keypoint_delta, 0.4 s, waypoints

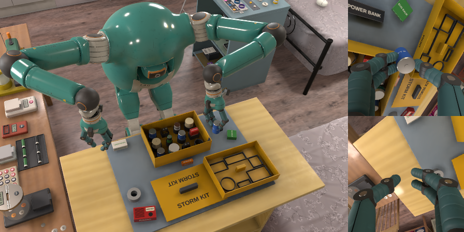R -240 985 691, 0 100 -1, 100 0 -9, 18, tips 0 -18 146, 12 17 147, -12 17 147. L 205 1043 842, 18 96 -21, 62 -28 -73, 23, tips 0 20 145, 12 -20 146, -12 -20 146. Base. Camera 1893, 2 76 64, 100 -3 0

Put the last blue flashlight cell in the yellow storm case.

R500500500504500499495500500t500500500i500500500m500500500 L445493480509504532518496500t500487495i500513496m500513496
